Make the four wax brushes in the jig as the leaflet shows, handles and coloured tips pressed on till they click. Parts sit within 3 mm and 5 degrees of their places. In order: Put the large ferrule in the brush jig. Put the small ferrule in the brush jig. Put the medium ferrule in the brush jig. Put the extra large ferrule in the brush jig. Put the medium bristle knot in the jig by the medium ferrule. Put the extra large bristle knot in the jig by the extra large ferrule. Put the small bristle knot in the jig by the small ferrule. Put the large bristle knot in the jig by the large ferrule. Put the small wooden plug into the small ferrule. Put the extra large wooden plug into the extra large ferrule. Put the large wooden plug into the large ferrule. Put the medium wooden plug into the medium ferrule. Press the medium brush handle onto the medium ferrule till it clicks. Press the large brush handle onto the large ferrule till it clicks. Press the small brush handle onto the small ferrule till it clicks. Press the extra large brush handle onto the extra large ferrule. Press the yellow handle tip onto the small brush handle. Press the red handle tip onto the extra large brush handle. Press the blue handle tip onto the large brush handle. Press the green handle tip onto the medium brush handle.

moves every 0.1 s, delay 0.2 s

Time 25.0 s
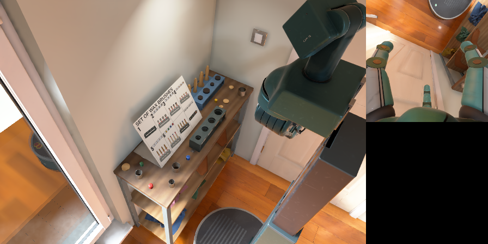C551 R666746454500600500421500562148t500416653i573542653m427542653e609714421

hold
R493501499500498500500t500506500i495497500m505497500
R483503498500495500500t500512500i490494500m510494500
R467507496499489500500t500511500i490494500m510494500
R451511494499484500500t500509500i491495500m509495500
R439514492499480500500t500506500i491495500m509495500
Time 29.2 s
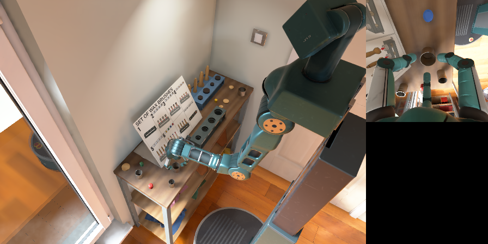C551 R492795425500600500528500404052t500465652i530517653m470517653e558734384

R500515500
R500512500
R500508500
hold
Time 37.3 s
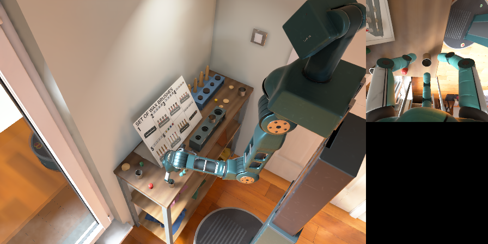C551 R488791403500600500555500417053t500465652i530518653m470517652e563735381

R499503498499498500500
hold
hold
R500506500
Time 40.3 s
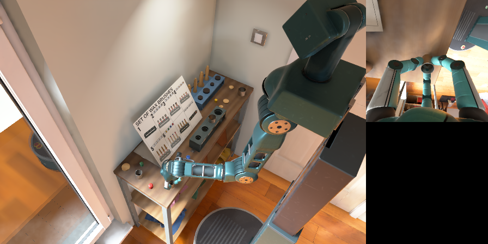C551 R487802402500600500559500419023t500482652i517510652m481511652e563735381

R511479521500510500500
R520478536499514500500
R527479548500516500500
R529480553501517500500
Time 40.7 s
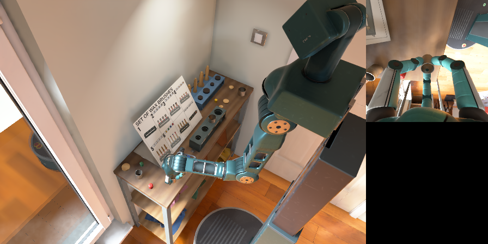C551 R490795407500600500550500414023t500482652i517510652m481511652e564735381

R530480555501518500500
R530481556500518499500
R530481556501518499500
R530481556501518499500
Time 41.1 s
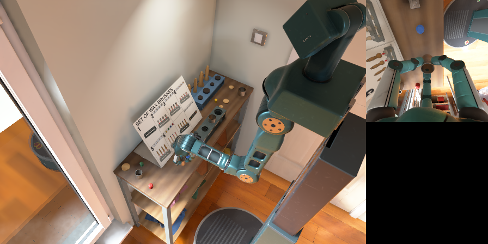C551 R502787429499600500528500404023t500482652i517510652m481511652e566735382

R530480554501517499500
R528481551501516499500
R523485542501514500500
R517491533501512499500i469484478m531483479
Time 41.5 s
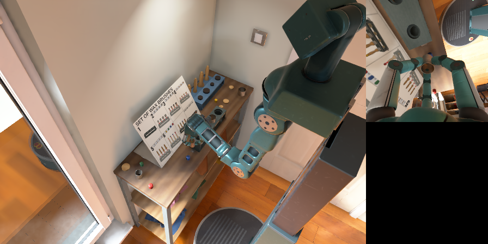C551 R515779451500600500504500400023t500482652i517510652m481511652e563734387

R511499521501510499500i469484478m531483479
R506504512501508499500t500522487i469484478m531483478
R502507504i469484478m531483478
R500506502i469484478m531483478
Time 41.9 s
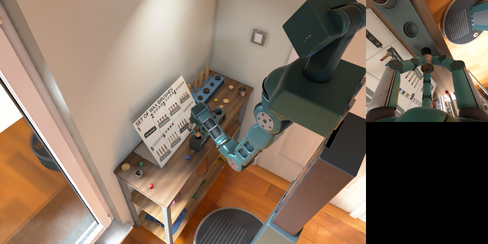C551 R522777463500600500486500401023t500482652i517510652m481511652e559733394

R500504500500500500500i469484478m531483479
R500502500i469484478m531483479
Ri469484478m531483479
Ri469484478m531483479
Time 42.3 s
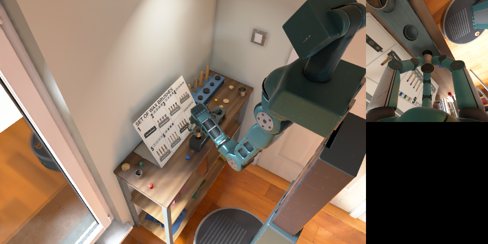C551 R522779463500600500485500401023t500482651i517510652m481511652e559733394

Ri469484478m531484479
Ri469484478m531484479
R500501500i469484478m531484479
R501506500i469484478m531484479
R501511501i468484478m531484479
R501513501t500522488i468484478m531484479
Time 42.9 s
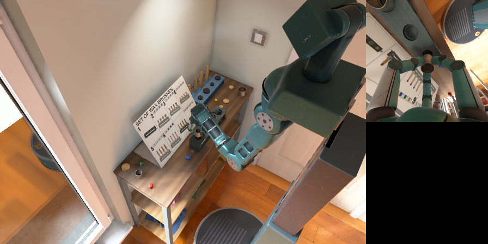C551 R522780463500600501485501401023t500482651i517510652m481511652e559733394

R500512500i468484478m531484479
R500511499i468485478m531484479
R500510500i468485478m531484479
R501509500i468485478m531484479
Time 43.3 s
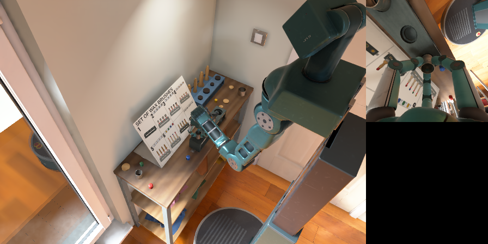C551 R522785464500600500485500401023t500482652i517510652m481511652e559733394

R501508500i468485478m531484479
R500505500i468485478m532484479
Ri468485478m531484479
Ri468485478m531484479
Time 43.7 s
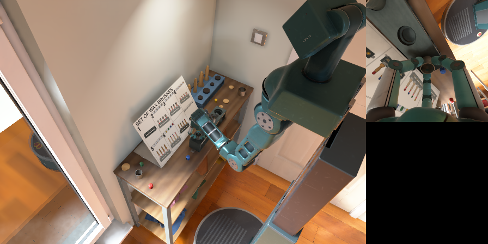C551 R522788464500600501485501401023t500482652i517510652m481511652e559733394

Ri468485478m531484479
Rt500517491i475488484m525488485
R500501500t500506497i491496496m509495496
R500500500t500499500i500500501m500500501
Rt500499500i501500500m499500500
Rt500499500i501501500m499501500
Rt500498499i501501499m499501499
Rt500494500i505503500m496503500
R500498499t500489500i510506499m491505499
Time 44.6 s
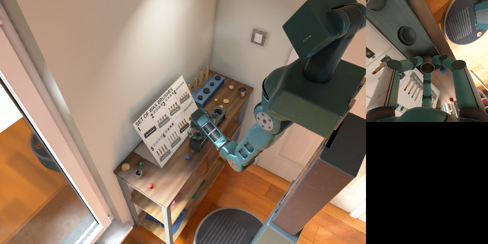C551 R522787464500600500485500401028t500480652i519511653m479512652e559733394

R500495499t500491501i508504500m493504500
R500488500m497502500
R498482499500499500500
R490478493500492501500
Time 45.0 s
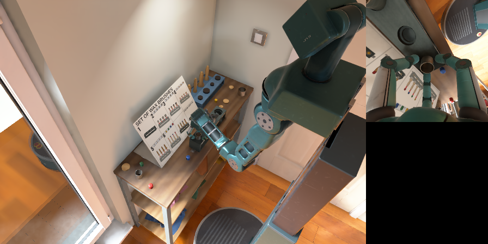C551 R522786463500600500485501401047t500469652i527516652m472516652e559733394

R480480483500485501500
R468491471501480500500
R458501462501479500500
R452506457501480500500
